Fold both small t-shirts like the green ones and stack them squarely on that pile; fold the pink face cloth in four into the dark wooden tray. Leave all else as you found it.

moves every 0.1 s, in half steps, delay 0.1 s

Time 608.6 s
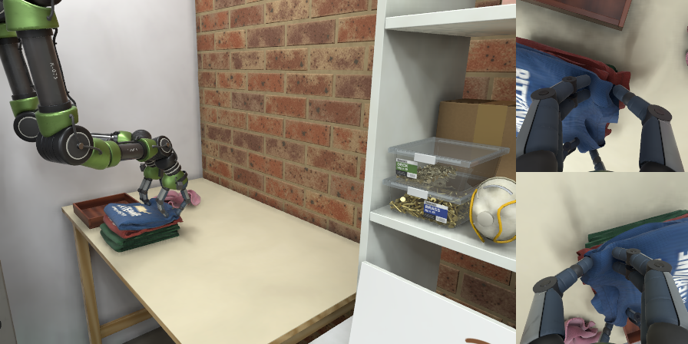C516 R423626566487599490413484453027t500478644i512522646m488522646e375549489 L398626597487599490566516574034t500526645i512475646m488475646e312549569

R500500500501500498500
Rt500494501i500505501m500505501 Lt500501500
Rt500495501 L498500499
hold
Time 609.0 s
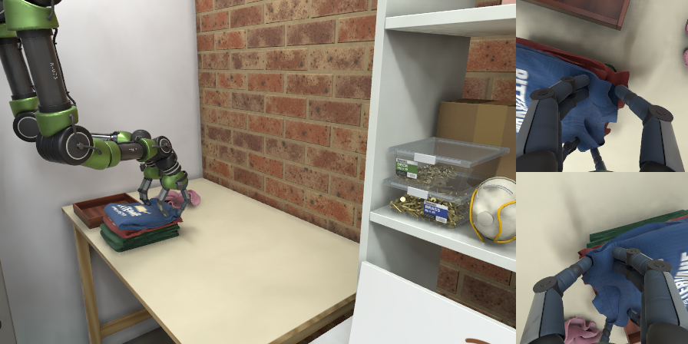C516 R423627567488599490413485453032t500475645i512524646m488524646e375549489 L398626597488599491566515574037t500528645i512474647m488474647e312549569

Ri500502500
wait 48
R508494507505500493500 L507494509505500493500
R520488514509500486500 L518490520509498486500
R532486523515500482500 L528488529513498481500
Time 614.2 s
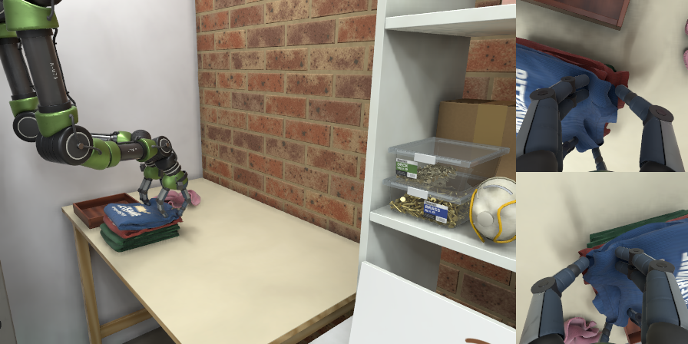C516 R423626567488599491413486453037t500472646i512527647m488526647e375549489 L398626598488599491566514574037t500528645i512474647m488474647e311549569

R541484528516498480500 L534484534516500480500
R540472530512500485500 L536472535512500485500
R538456529508500490500 L534458534
R527440520 L524440528504500495500
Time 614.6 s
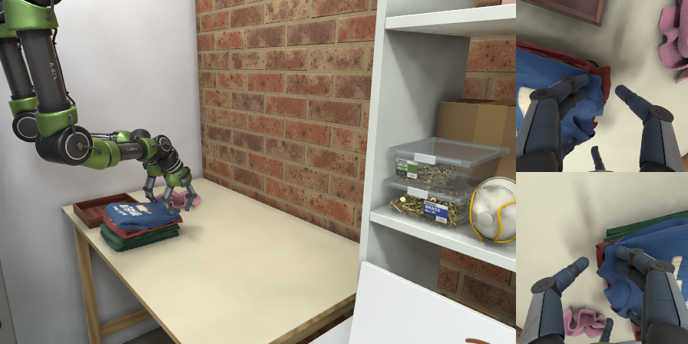C516 R429624571498600499412498452037t500472646i512527647m488527647e375549489 L404624603498600498566502575038t500528645i512473647m488473647e311549569

R517428513 L514428520
R505420508 L505420510
R500420504 L499420504
R497424503 L497424503
